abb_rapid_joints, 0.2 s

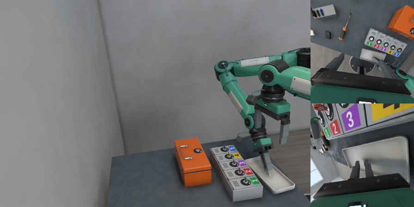R joints 84 38 -116 119 -120 27 104, 466 -16 34, 12 64 -76, -15 -75 -65, 16. L joints 101 31 -86 98 -79 98 -112, 579 109 305, 0 0 -100, 0 -100 0, 110. Torso joints 631. Camera 1120 729 763, -22 -90 -38, -95 29 -11
T_ROB_R: MoveAbsJ [84.0,38.1,-116.4,118.6,-119.8,26.7,104.4], vmax, fine, tool0;
T_ROB_R: g_MoveTo 15.9;
T_ROB_L: MoveAbsJ [101.0,31.0,-86.2,97.5,-79.4,98.1,-112.4], vmax, fine, tool0;
T_ROB_L: g_MoveTo 110.0;
Set_torso [631.4];

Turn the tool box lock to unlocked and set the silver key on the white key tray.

! wait
